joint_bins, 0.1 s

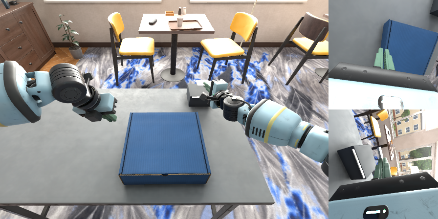R joints 81 33 -82 70 -24 -23 13, 751 -194 158, 95 25 -21, 21 0 98, 0. L joints 105 48 -92 109 75 -67 62, 524 182 185, 30 -20 -93, -6 -98 19, 5. Torso joints 465. Base. Head 0 46. Camera 156 0 605, 70 0 -72, 0 -100 0

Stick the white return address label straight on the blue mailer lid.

129 129 128 129 129 128 127 0 128 128 128 128 128 128 128 17 128 128 128 128 128 128
